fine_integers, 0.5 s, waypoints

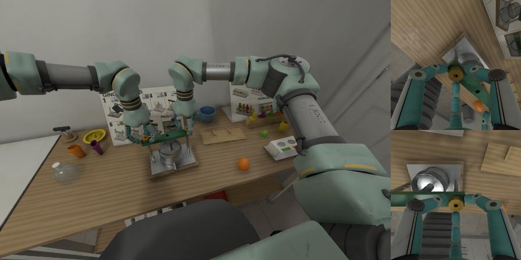R 520 -103 209, 0 0 -100, -46 -89 0, 38, tips 0 -27 147, 24 14 147, -23 13 146. L 512 72 209, 0 -1 -100, 99 -16 0, 39, tips 0 28 146, 24 -14 147, -24 -14 147. Base. Head -16 43. Camera 107 -23 593, 70 -20 -69, -27 -96 0
51986,-10311,20933,30526,-7383,-41,3825,0,-2721,14685,2365,1377,14690,-2322,1340,14610,51187,7230,20917,23857,20340,-27,3939,0,2773,14608,2364,-1397,14704,-2417,-1392,14697,0,0,0,-2783,7527

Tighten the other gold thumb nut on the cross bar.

51937,-10355,20957,29250,11419,-38,3822,0,-2717,14689,2357,1365,14695,-2245,1340,14642,51281,7271,20871,8578,30165,30,3904,0,2782,14607,2348,-1397,14709,-2402,-1391,14702,2,-12,-3,-2797,7527
